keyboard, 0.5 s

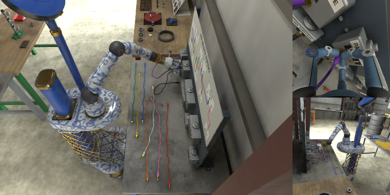R 230 1093 1076, 88 48 -4, 21 -45 -87, 8, tips 0 -14 133, 6 4 127, -11 10 133. Base. Camera 1305, -2 81 59, 100 3 0

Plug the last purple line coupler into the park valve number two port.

> z13 thumb 0 -7 0 index 8 4 4 middle -5 0 -1
